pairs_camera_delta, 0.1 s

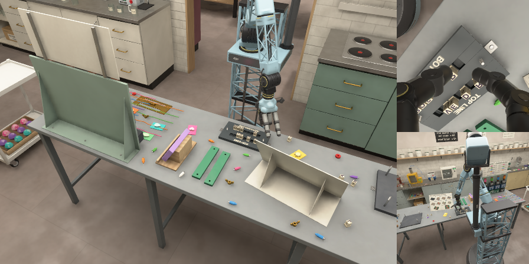R 373 -46 1681, 2 80 60, 23 58 -78, 27, tips 0 -27 176, 30 121 160, 0 23 178, -30 121 161. Base. Camera 1192, -1 -75 -66

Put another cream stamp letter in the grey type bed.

position x=+26 y=+0 z=-8 rotation rx=-0.1 ry=-15.7 rz=-14.7 grip=-1 thumb thumb_x=+0 thumb_y=+0 thumb_z=+0 index index_x=+0 index_y=+3 index_z=-2 middle middle_x=+0 middle_y=+0 middle_z=+0 ring ring_x=+0 ring_y=+4 ring_z=-3 | base forward=+0 left=+0 turn_left=+0.0
